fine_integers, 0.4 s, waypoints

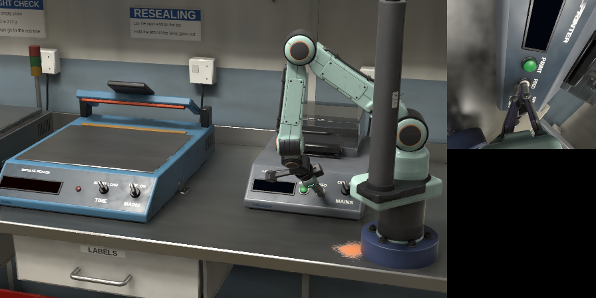R 248 46 972, 35 -65 -67, 79 -18 59, 0. Camera -1155 1065 1668, 83 -45 -32, -47 -88 -1
24845,4638,97207,19419,12548,-748,0

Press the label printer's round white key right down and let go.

24430,5216,98028,19432,12556,-725,0
